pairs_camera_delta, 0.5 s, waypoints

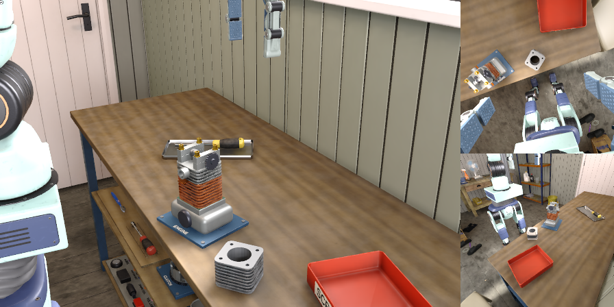R 37 -179 868, 2 91 41, 38 37 -85, 138. Base. Camera 680, -3 -91 -41

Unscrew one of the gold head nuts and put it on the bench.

position x=-3 y=-1 z=-3 rotation rx=+0.2 ry=+0.1 rz=-0.3 | base forward=-3 left=-1 turn_left=+0.0
